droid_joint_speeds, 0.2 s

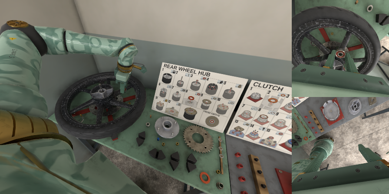R joints 27 133 -19 112 159 -97 33, 314 -477 381, 1 0 -100, 0 -100 0, 110. L joints 123 64 -126 107 -120 104 -58, 432 398 190, -9 18 -98, -90 -43 0, 31. Torso joints 332. Base. Head 35 45. Camera 136 47 570, 58 41 -71, 57 -82 0

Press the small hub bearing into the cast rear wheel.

[-0.01, 0.00, 0.01, -0.01, 0.00, 0.00, 0.00, 0.00, 0.25, 0.71, 0.12, -0.08, -0.52, 0.63, -1.01, 0.81, -0.001, 0.000, 0.000, 0.00, 0.00, 0.00]
